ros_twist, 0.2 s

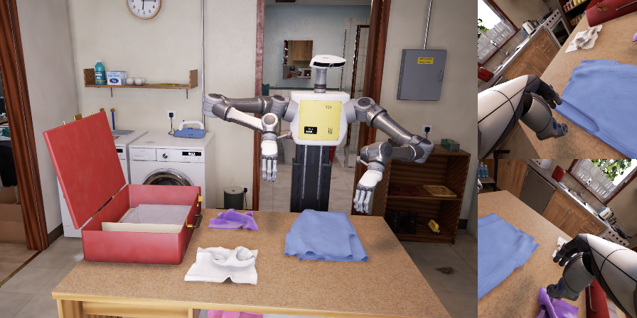R 622 -249 241, 0 0 -100, 100 -3 0, 49, tips 13 18 134, 25 84 136, 7 84 135, -11 84 131. L 722 114 158, 0 2 -100, -84 55 1, 41, tips 14 -23 134, 25 -80 135, 6 -80 135, -11 -80 131. Base. Camera 2144 -264 729, -96 -8 -27, -9 100 1

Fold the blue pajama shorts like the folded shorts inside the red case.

right_twist: {linear: {x: 0.000, y: 0.000, z: 0.000}, angular: {x: 0.00, y: 0.00, z: 0.00}}
right_gripper: {position: 0.049}
right_thumb: {thumb_x: 0.000, thumb_y: 0.000, thumb_z: 0.000}
right_index: {index_x: 0.000, index_y: 0.000, index_z: 0.000}
right_middle: {middle_x: 0.000, middle_y: 0.000, middle_z: 0.000}
right_ring: {ring_x: 0.000, ring_y: 0.000, ring_z: 0.000}
left_twist: {linear: {x: 0.096, y: -0.061, z: -0.090}, angular: {x: -0.02, y: -0.01, z: -0.55}}
left_gripper: {position: 0.038}
left_thumb: {thumb_x: 0.001, thumb_y: -0.009, thumb_z: 0.000}
left_index: {index_x: 0.000, index_y: 0.000, index_z: 0.000}
left_middle: {middle_x: 0.000, middle_y: 0.008, middle_z: 0.000}
left_ring: {ring_x: 0.000, ring_y: 0.000, ring_z: 0.000}
cmd_vel: {linear: {x: 0.000, y: 0.000}, angular: {z: 0.00}}
